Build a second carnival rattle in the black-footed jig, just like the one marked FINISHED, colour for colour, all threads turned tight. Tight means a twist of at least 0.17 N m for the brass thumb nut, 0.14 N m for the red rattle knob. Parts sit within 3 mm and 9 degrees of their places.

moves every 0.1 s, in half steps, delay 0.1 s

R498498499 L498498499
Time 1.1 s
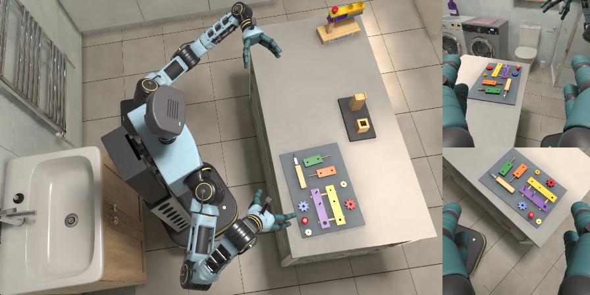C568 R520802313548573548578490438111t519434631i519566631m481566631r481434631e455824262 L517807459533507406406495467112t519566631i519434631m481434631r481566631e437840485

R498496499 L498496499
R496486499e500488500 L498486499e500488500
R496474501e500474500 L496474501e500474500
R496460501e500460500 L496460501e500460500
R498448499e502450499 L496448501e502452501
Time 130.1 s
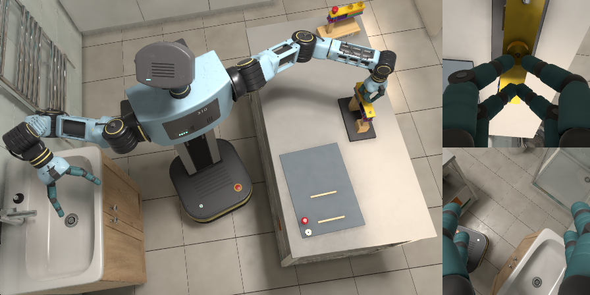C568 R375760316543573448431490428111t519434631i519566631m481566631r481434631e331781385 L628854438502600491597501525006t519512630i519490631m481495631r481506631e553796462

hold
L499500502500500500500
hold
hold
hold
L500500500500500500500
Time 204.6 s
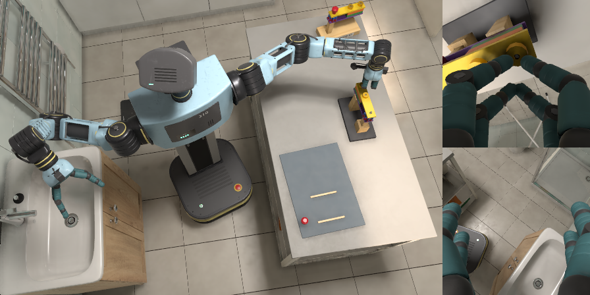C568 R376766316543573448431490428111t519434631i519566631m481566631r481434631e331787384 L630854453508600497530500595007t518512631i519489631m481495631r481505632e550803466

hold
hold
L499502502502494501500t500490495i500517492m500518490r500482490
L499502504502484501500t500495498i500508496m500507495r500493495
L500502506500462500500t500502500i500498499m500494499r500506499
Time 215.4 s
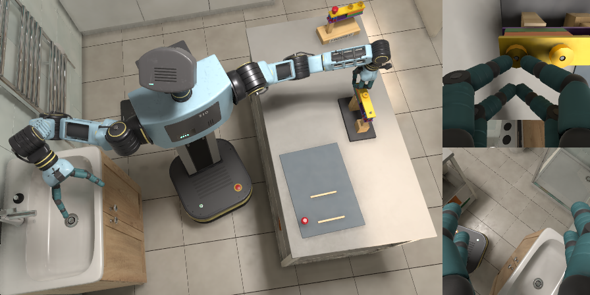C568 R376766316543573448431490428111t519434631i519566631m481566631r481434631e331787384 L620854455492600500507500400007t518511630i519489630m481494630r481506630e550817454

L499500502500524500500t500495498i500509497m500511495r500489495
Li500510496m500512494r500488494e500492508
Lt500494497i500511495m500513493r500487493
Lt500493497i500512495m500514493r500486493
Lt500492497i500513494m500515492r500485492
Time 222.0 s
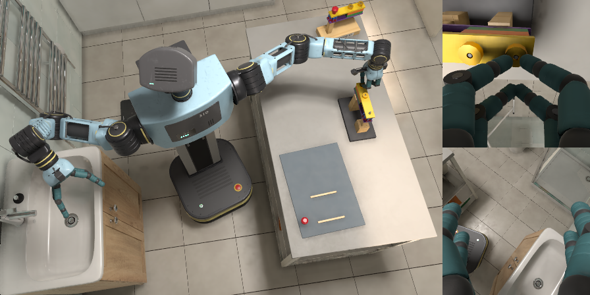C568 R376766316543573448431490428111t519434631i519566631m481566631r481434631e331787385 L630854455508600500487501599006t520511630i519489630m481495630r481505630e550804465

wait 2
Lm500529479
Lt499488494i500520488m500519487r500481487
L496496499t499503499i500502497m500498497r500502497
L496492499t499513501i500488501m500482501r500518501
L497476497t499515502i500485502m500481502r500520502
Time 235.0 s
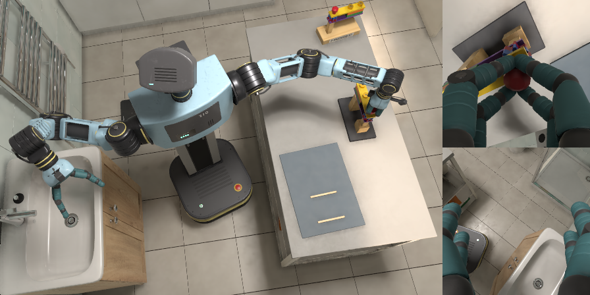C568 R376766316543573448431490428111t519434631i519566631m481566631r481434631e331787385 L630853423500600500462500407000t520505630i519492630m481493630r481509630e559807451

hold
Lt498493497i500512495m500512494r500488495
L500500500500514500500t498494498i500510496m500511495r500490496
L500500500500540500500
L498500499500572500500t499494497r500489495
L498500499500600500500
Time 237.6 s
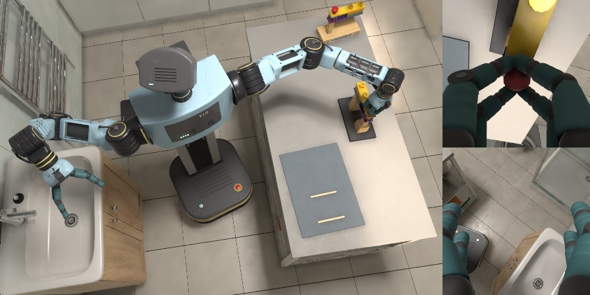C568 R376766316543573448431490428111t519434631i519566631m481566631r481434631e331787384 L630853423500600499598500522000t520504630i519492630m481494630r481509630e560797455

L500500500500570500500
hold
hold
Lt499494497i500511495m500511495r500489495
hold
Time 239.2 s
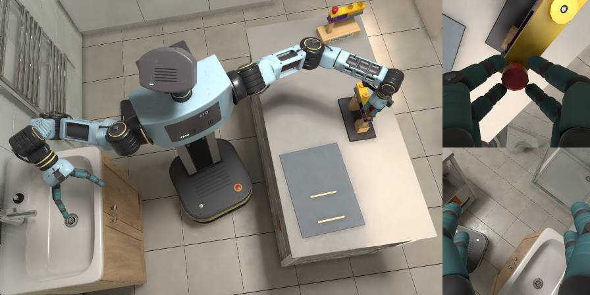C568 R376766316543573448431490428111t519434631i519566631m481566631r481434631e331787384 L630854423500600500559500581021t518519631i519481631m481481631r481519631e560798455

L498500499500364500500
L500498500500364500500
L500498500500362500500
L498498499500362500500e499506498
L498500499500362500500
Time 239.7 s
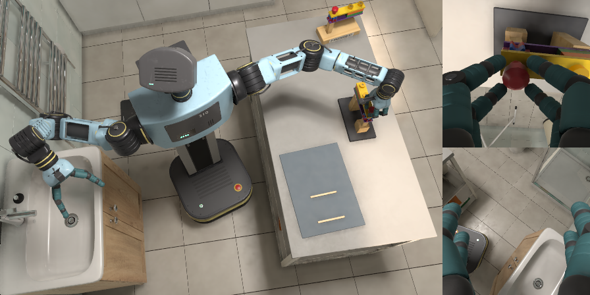C568 R376766316543573448431490428111t519434631i519566631m481566631r481434631e331787385 L630854423500600500457500590021t518518631i519482631m481481631r481518631e560800454

L498500499500364500500
L498500499500364500500
L498498499500364500500e497512497
L498498499501362498500
L500498500501362498500
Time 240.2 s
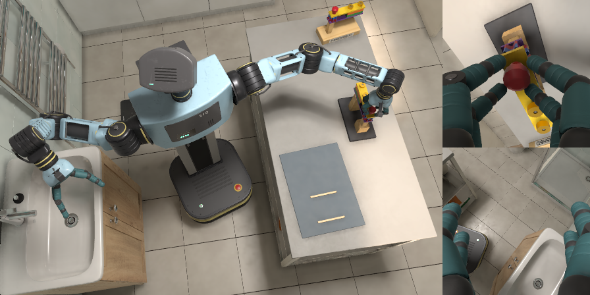C568 R376766316543573448431490428111t519434631i519566631m481566631r481434631e331787385 L629854423500600500400500504021t518518631i519482631m481481631r481518631e560803453

L500500500501362498500
L498500499500362500500e498512493
L498500499500364500500
L498500499500364500500
L498498499500364500500
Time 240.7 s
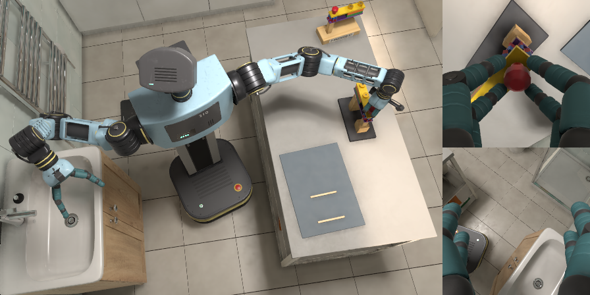C568 R376766316543573448431490428111t519434631i519566631m481566631r481434631e331787385 L630854423499600500449500414021t518518631i519482631m481481631r481518631e559806451

L498498499501362498500
L498500499501362498500e496520491
L501500498502362501500
L498500499500378500500
L498498499500402500500
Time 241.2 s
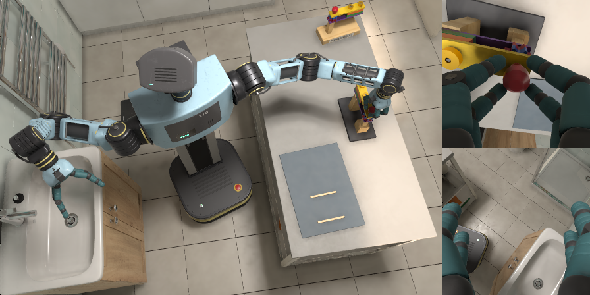C568 R376766316543573448431490428111t519434631i519566631m481566631r481434631e331787385 L630854423500600500551500414021t518518631i519482631m481481631r481518631e559811448

L498498499500438500500
L500498500502470501500
L500498500502490501500
hold
hold
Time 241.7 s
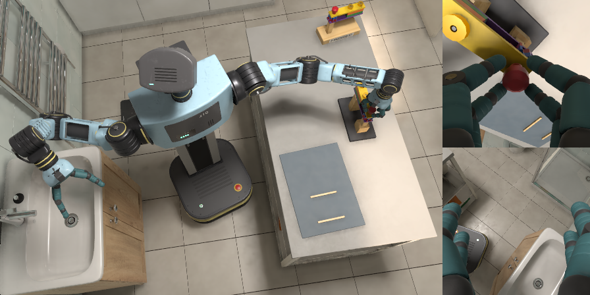C568 R376766316543573448431490428111t519434631i519566631m481566631r481434631e331787384 L630854423500600500573500431021t518518631i519482631m481481631r481518631e559812447

Lt500499500i500501500m500502500r500499500
L496498499t500495500i500505500m500506500r500495500
L497496497500502500500
Lt500495500i500505500m500506500r500495500
L498498499500504500500t500495500i500505500m500506500r500495500
L498500499500506500500t500495500i500505500m500506500r500495500
L498500499500512500500t500501500i500505500m500506500r500495500
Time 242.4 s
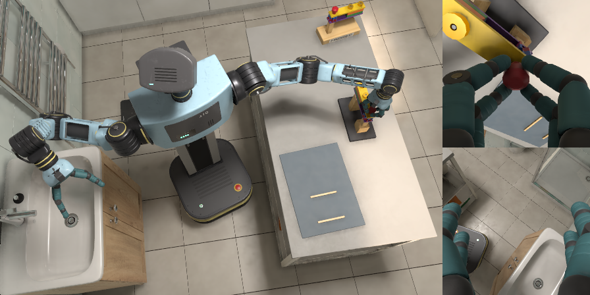C568 R376766316543573448431490428111t519434631i519566631m481566631r481434631e331787385 L629853423500600500571501430008t518512631i519488631m481489632r481512631e558812447

L498498499500532500500i500506500m500507499r500494500
L498500499498556499500i500506500r500494500
L500500500498588499500t500495498i500505497m500506497r500494497e502482517
L500500500500614500500t500489496i500511494m500511494r500488493
L500500500500630500500t500486495i500518490m500517491r500482490
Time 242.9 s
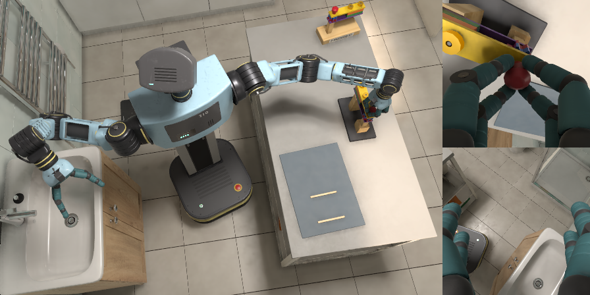C568 R376766316543573448431490428111t519434631i519566631m481566631r481434631e331787384 L629853423500600500537500407006t519512631i519490632m481493632r481509632e559810449

L498498499500634500500i500519490
L498498499500636500500i500518491m500517491
L498498499498636499500
L498498499498636499500e503478513
L498498499500636500500
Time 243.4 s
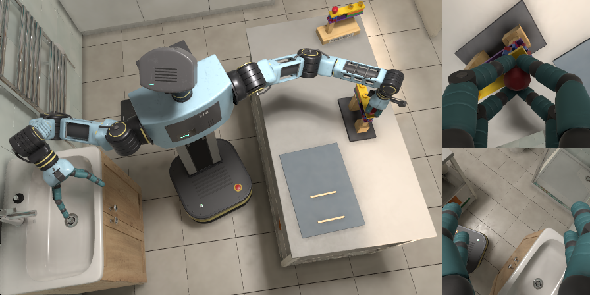C568 R376766316543573448431490428111t519434631i519566631m481566631r481434631e331787384 L629854423500600500437500422000t520508630i519491631m481495631r481507631e559806452

L498498499500636500500
L498498499500636500500
L498498501499636502500i500518491r500483491
L498498501500636500500
L498498499500634500500
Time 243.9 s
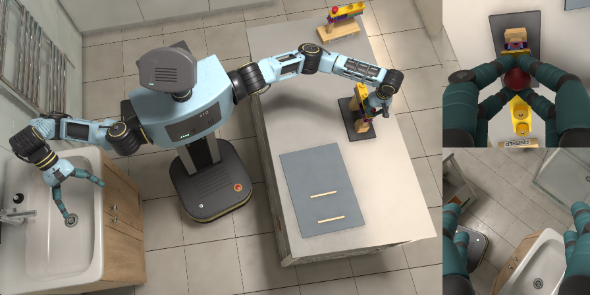C568 R376766316543573448431490428111t519434631i519566631m481566631r481434631e331787385 L629854423500600500402500518000t520507630i519492631m481495631r481507631e559803454

L498498499500634500500e502482507
L498498499500636500500
L498498499499636502500
L498498499500636500500
L498498501500636500500
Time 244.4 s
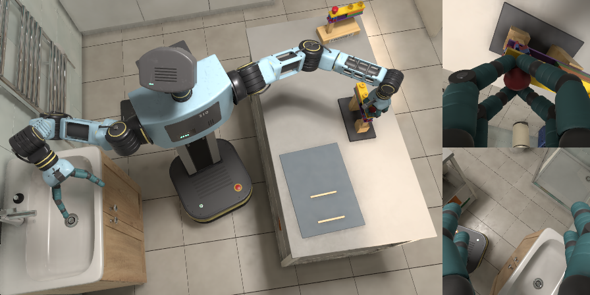C568 R376766316543573448431490428111t519434631i519566631m481566631r481434631e331787385 L629854423500600500468500595000t520508630i519492631m481495630r481507631e560800455

L498498501500636500500
L498498501500636500500
L500498500500636500500e503484503
L500498500500636500500
L498498499502636501500
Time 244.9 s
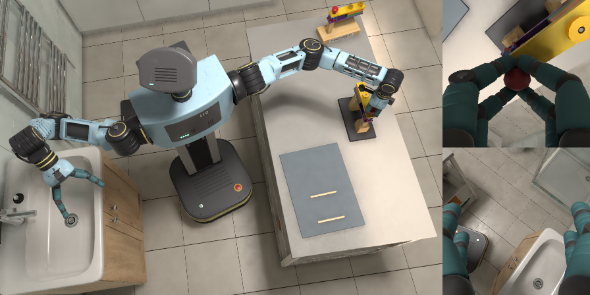C568 R376766316543573448431490428111t519434631i519566631m481566631r481434631e331787384 L629854423500600499568501574000t520507630i519492631m481495630r481507631e560797455

L498498499500632500500
L498498499501616498500
L498498501501592498500
L498498501501556498500
L500498500500526500500
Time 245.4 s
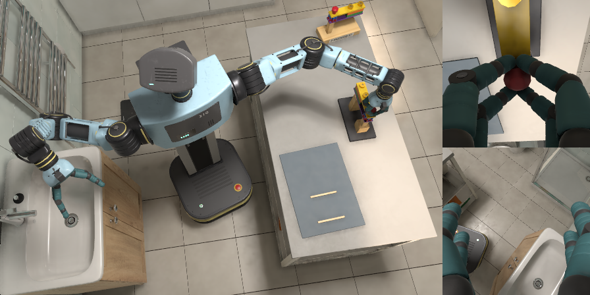C568 R376766316543573448431490428111t519434631i519566631m481566631r481434631e331787384 L629854423500600500600500493000t520507630i519492631m481495630r481507631e560797456

Lt499493497i500515493m500514493r500486493
Lt499495498i500512495m500512495r500488495
hold
L498498499500498500500m500511494
L498498499500494500500t499498498i500507496m500506496r500493496
L498498499500484500500t499505500i500498499m500495499r500503499e499494502
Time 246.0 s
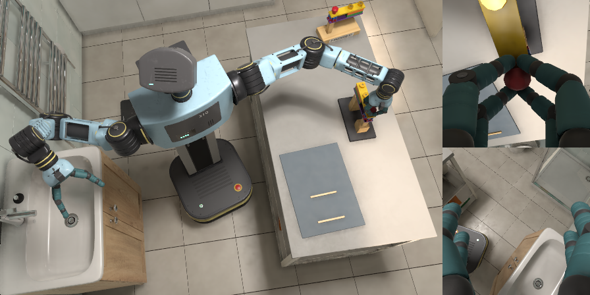C568 R376766316543573448431490428111t519434631i519566631m481566631r481434631e331787384 L629854423500600499599500487000t520508630i519491631m481495631r481508631e560797455

L498498499500464500500t499509501i500491500m500488500r500509500
L498498499500438500500t499509502i500490501m500488501r500510501
L498498499500408500500t499508501i500491501m500490501r500510501
L500498500502382501500t499503500i500496500m500496500r500505500
L500498500502368501500i500499500m500499500r500501500e498502499
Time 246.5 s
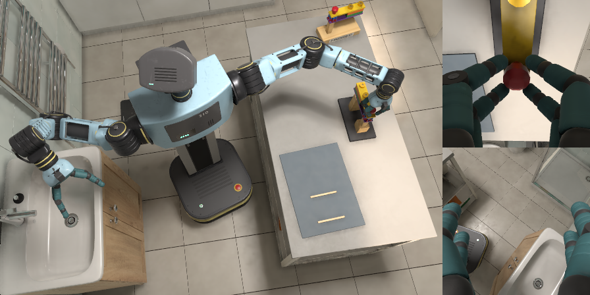C568 R376766316543573448431490428111t519434631i519566631m481566631r481434631e331787385 L629853423500600499595500532021t519519631i519482631m481482631r481518631e560797455

L498500501500364500500t500499500
L498500499500364500500i500501500
L498500499500362500500
L498498499500362500500
L498498499500362500500e501504498
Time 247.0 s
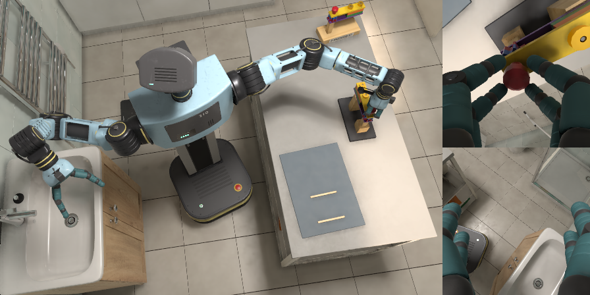C568 R376766316543573448431490428111t519434631i519566631m481566631r481434631e331787385 L629854423500600500517500598020t519518631i519482631m481482631r481518631e560799455

L500498500500362500500
L500500500500362500500
L498500499500362500500
L498500499500362500500
L498498499500364500500
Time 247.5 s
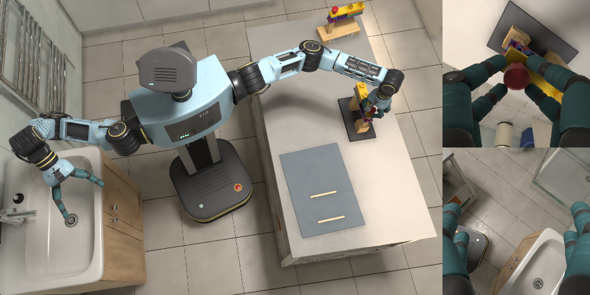C568 R376766316543573448431490428111t519434631i519566631m481566631r481434631e331787385 L629854423500600500421500561020t519518631i519482631m481482631r481518631e560801454

L500498500500364500500e499508496
L498500499501362498500
L498500499501362498500
L498500499500362500500
L500498500500362500500e500512492
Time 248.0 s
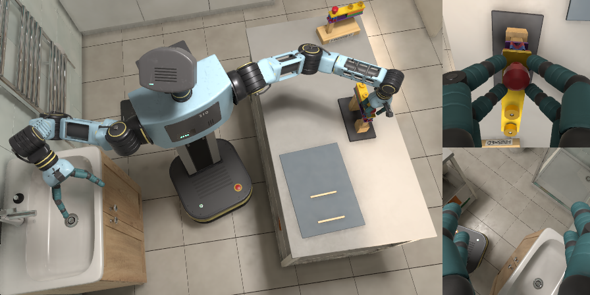C568 R376766316543573448431490428111t519434631i519566631m481566631r481434631e331787385 L629854423500600500409500459020t519518631i519482631m481482631r481518631e559805452

L498500499500362500500
L498498499500364500500
L498498499500364500500
L498498499502362501500
L498500499502362501500e497518487
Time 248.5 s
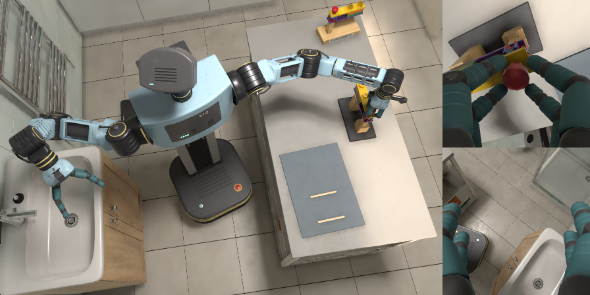C568 R376766316543573448431490428111t519434631i519566631m481566631r481434631e331787385 L629853423499600499494499400020t519518631i519482631m481482631r481518631e559809450

L499500498502366499500
L498500499501388498500
L500498500500416500500
L498500499500450500500
hold
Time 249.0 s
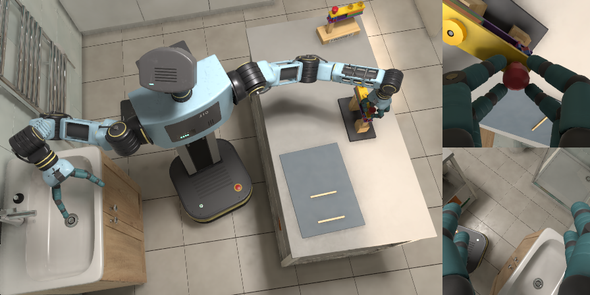C568 R376766316543573448431490428111t519434631i519566631m481566631r481434631e331787385 L629853423500600499573500431020t519518631i519482631m481482631r481518631e558812447

hold
hold
hold
L499498502t500495500i500505500m500505500r500495500
L499496502500502500500
Lt500495500i500505500m500505500r500495500
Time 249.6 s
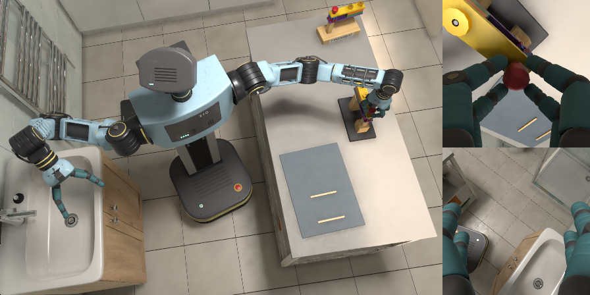C568 R376766316543573448431490428111t519434631i519566631m481566631r481434631e331787385 L629853423500600500576500435013t519515631i519485631m481485631r481515631e558813447

L500498500500504500500t500495500i500505500m500505500r500495500
L500498500500506500500t500495500i500505500m500505500r500495500
L500498500500512500500t500495500i500505500m500505500r500497500
L498500499500532500500t500497498i500504498m500504498r500496498
L498500499500556500500t500494497i500511495m500510495r500489495e503486511
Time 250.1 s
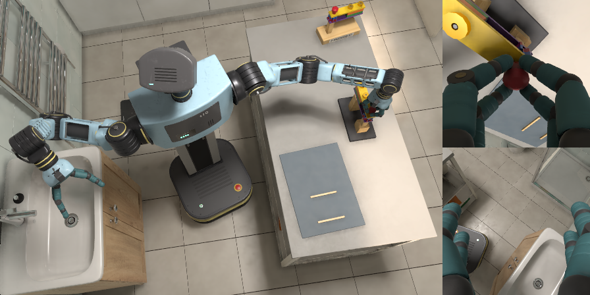C568 R376766316543573448431490428111t519434631i519566631m481566631r481434631e331787385 L629853423500600500570500428004t519510631i519489632m481489631r481512632e558812447

L498500499500588500500t500490495i500517491m500516492r500483491
L500498500500614500500t500489495i500517491m500517492r500482491
L498496499500630500500i500516492m500515493
L498496501500636500500
L498496499498638499500e502478515
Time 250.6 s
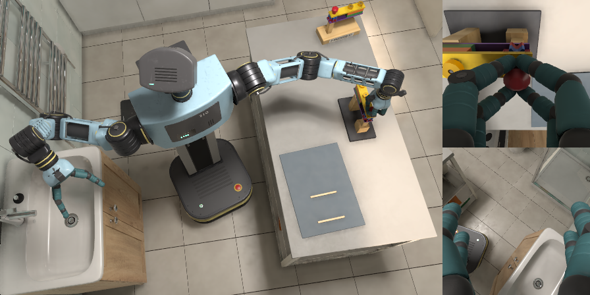C568 R376766316543573448431490428111t519434631i519566631m481566631r481434631e331787385 L629854423500600501491501400000t520506629i519492630m481493630r481508630e559808450

L498498499498638499500
L498498499500638500500
L498498499500638500500
L498498499500638500500
L498498499499636502500
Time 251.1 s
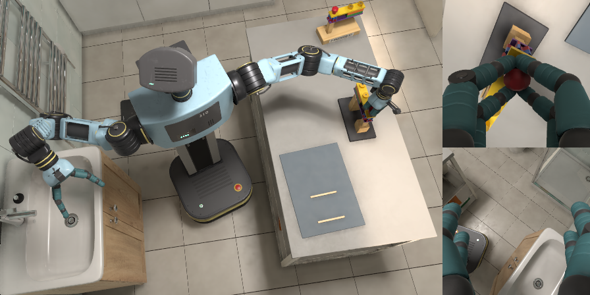C568 R376766316543573448431490428111t519434631i519566631m481566631r481434631e331787385 L629854423500600501408501462000t520506629i519493630m481493630r481508630e559804453

L498498501499636502500e504480509
L498496501499636502500
L498496499500638500500
L498496499500638500500
L498498499500638500500
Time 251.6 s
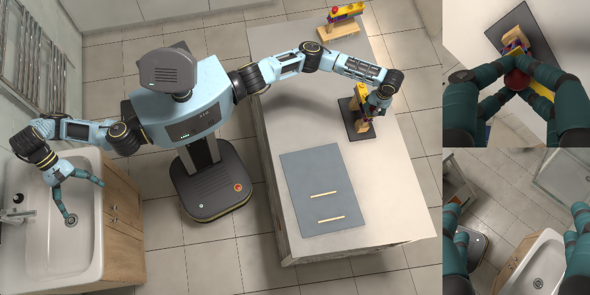C568 R376766316543573448431490428111t519434631i519566631m481566631r481434631e331787384 L629854423500600500422500563000t520506629i519493630m481493630r481508630e560801454

L498498499500636500500e501486504
L498498501500636500500
L498498501500638500500
L498498501500638500500
L500498500500638500500
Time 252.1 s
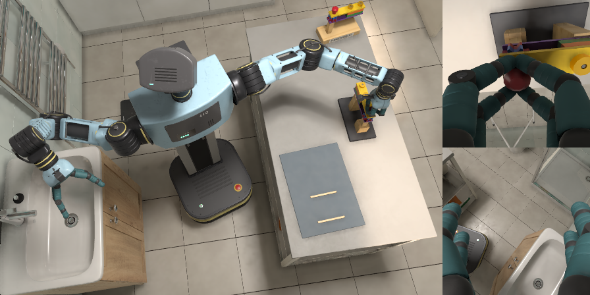C568 R376766316543573448431490428111t519434631i519566631m481566631r481434631e331787385 L629854423500600500519500598000t520506629i519492630m481493630r481508630e560799455

L500498500500636500500
L498498499500636500500e503484503
L498498499500638500500
L498498501501634498500
L498498499501616498500
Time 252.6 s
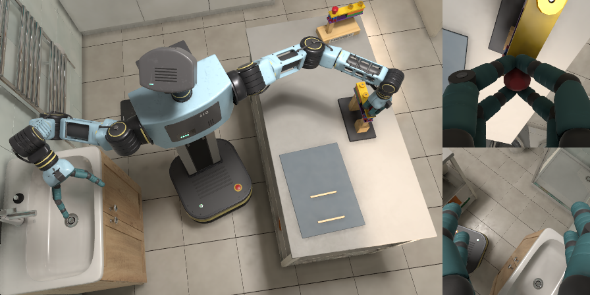C568 R376766316543573448431490428111t519434631i519566631m481566631r481434631e331787385 L629854423500600499595500530000t520506629i519493630m481493630r481508630e560797455

L498498499501592498500
L500498500502556501500
L500498500502526501500
hold
hold
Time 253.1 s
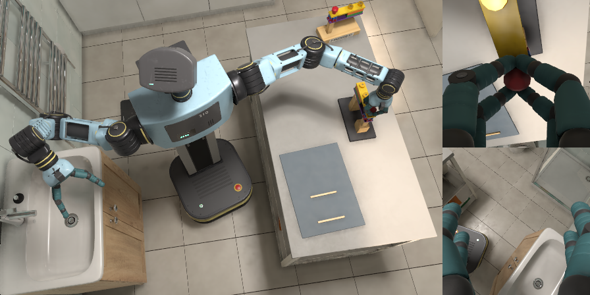C568 R376766316543573448431490428111t519434631i519566631m481566631r481434631e331787385 L629854423500600500599500488000t520506629i519493630m481493630r481508630e560796455

hold
L498498499500494500500t499494497i500513493m500512494r500486493
L498498499500484500500t499501500i500504498m500503498r500495498
L498498501500464500500t499509502i500493501m500493501r500506501
L498496501500440500500t499512501i500490501m500489501r500509501
L498496499501408498500t499512501i500489501m500489501r500510501e499500502
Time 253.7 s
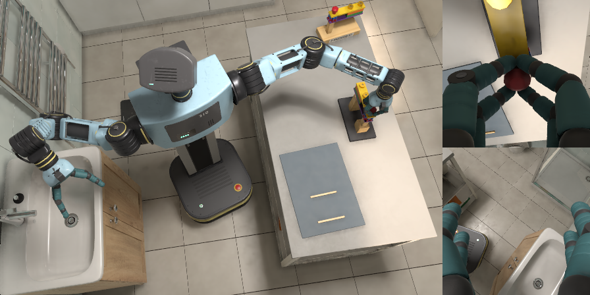C568 R376766316543573448431490428111t519434631i519566631m481566631r481434631e331787385 L629854423499600500600501502004t520510630i519490630m481490630r481511630e560797455

L498498499500382500500t499508501m500493501r500509501
L498500499500368500500t499502500i500497500m500498500r500503500
L500500500500364500500t500499500
L500500500500362500500t500498500r500499500
L498500499500362500500r500499500e501506498
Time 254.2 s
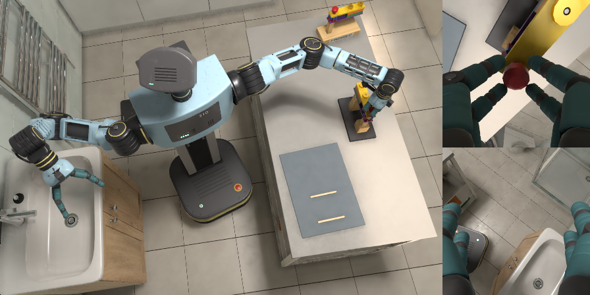C568 R376766316543573448431490428111t519434631i519566631m481566631r481434631e331787385 L629854423500600500557500582022t519519631i519481631m481482631r481519631e560798455

L498498499500362500500
L498498499500362500500
L500498500500362500500
L498500499500362500500e499508498
L498500499500362500500
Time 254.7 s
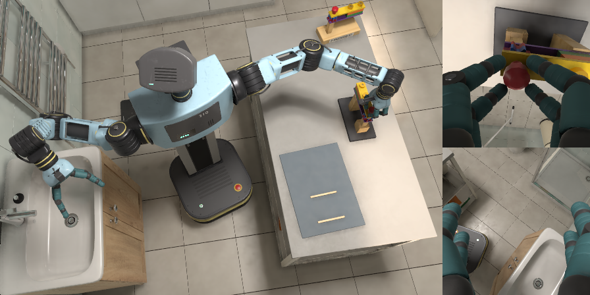C568 R376766316543573448431490428111t519434631i519566631m481566631r481434631e331787385 L629853423500600500454500589021t519518631i519481631m481482631r481518631e560800454

L498500499500364500500
L498498499500364500500
L500498500500362500500e500510494
L500498500500362500500
L498500499501362498500
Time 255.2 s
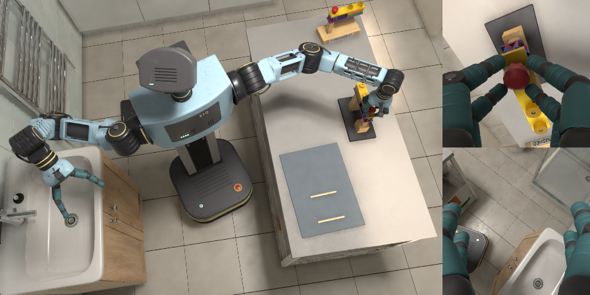C568 R376766316543573448431490428111t519434631i519566631m481566631r481434631e331787385 L629854423500600500400500500021t519518631i519481631m481482631r481518631e560803453

L498500499501364498500
L498500499501362498500e497514495
L498498499500362500500
L498500499500362500500
L498498499500364500500
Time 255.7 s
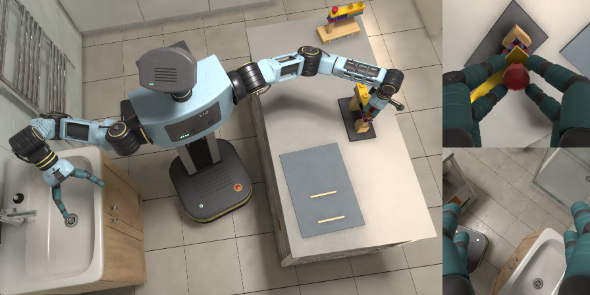C568 R376766316543573448431490428111t519434631i519566631m481566631r481434631e331787385 L629854423500600500453500412021t519518631i519481631m481482631r481518631e559806451

L500500500500364500500
L498500499500362500500e501516488
L499500498502366501500
L498498499502388501500
L498498499502416501500
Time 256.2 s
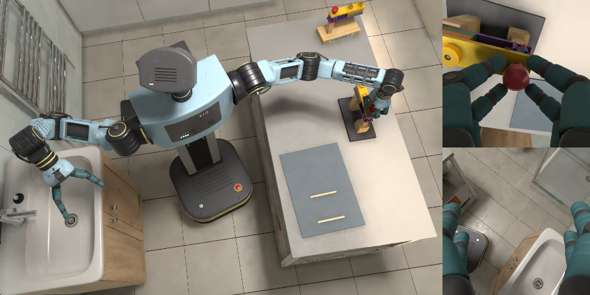C568 R376766316543573448431490428111t519434631i519566631m481566631r481434631e331787385 L629854423499600500554500416021t519518631i519481631m481482631r481518631e559811448

L498498499501450498500
L498500499
L500500500500494500500
L500498500
hold
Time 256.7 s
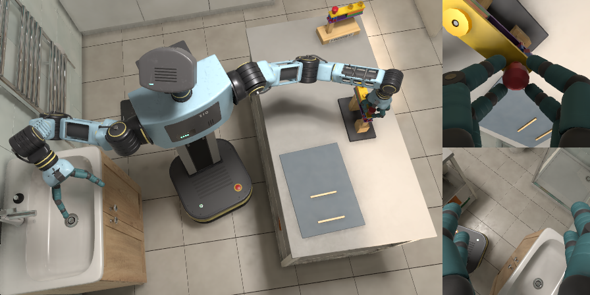C568 R376766316543573448431490428111t519434631i519566631m481566631r481434631e331787385 L629854423500600500577500436021t519518631i519481631m481482631r481518631e558812447

Lt500495500i500505500m500504500r500495500
hold
L498498499500502500500t500495500r500495500
Lt500495500i500505500m500504500r500495500
L498498499500504500500t500495500i500505500m500504500r500495500
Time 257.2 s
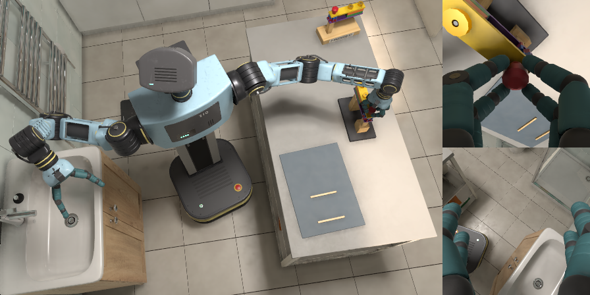C568 R376766316543573448431490428111t519434631i519566631m481566631r481434631e331787385 L629853423499600500576500435011t519513631i519486631m481486631r481513631e558812447

L498500499500506500500t500495500i500505500m500504500r500495500
L498500499500512500500t500494500i500499500m500504500r500500499
L498500501500532500500m500505500r500501499
L498500501500556500500t500495499m500505500r500501500
L498500499500590500500m500506500
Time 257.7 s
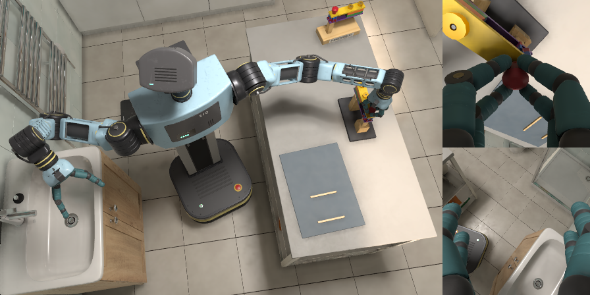C568 R376766316543573448431490428111t519434631i519566631m481566631r481434631e331787385 L629853423499600500567500426005t519507632i519487631m481489632r481512631e558811448

L498500499500616500500i500501499m500502499e502480517
L500500500498630499500t499494497i500508497m500507496r500493497
L500500500498634499500t499490495i500515494m500513493r500486494
L500498500498636499500t499487493i500518492m500517491r500483491
L498498499500638500500r500485493e503478513
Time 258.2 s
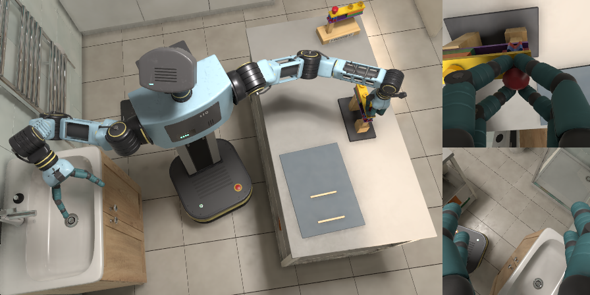C568 R376766316543573448431490428111t519434631i519566631m481566631r481434631e331787384 L629854423500600500481500402000t520504631i519490630m481493630r481508630e559807451

L498498499500638500500
L498496499500638500500t498490495
L498496499498636499500
L498496499498636499500
L498496499500638500500
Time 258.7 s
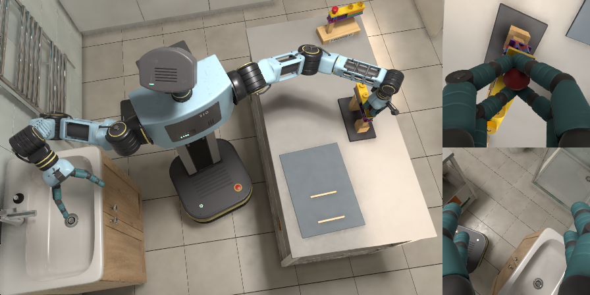C568 R376766316543573448431490428111t519434631i519566631m481566631r481434631e331787384 L629854423500600500404500471000t521503630i519490630m481495630r481507629e559804453

L498498499500638500500e504480507
L498498499500638500500
L498498501500636500500
L498496499500636500500
L498496499500638500500
